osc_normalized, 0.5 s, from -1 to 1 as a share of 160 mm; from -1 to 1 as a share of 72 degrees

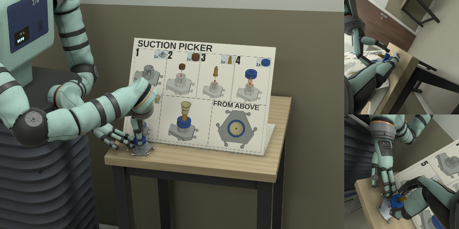R 405 -2 41, 0 0 -100, -46 89 0, 41, tips 12 13 104, 20 66 105, 5 66 105. L 304 6 -15, 11 24 -97, -99 -2 -11, 25, tips 47 -87 63, 23 -121 81, 4 -129 86. Base. Camera 1040 -1273 827, -34 82 -45, 93 36 -5

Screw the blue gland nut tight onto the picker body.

[0.001, -0.001, 0.003, 0.006, -0.003, 0.250, 0.62, 0.000, 0.015, 0.001, 0.000, -0.041, 0.000, 0.000, -0.047, 0.001, 0.002, 0.003, -0.001, 0.000, 0.000, 0.000, 0.74, 0.000, 0.000, 0.000, 0.000, 0.000, 0.000, 0.000, 0.000, 0.000, 0.000, 0.000, 0.000]
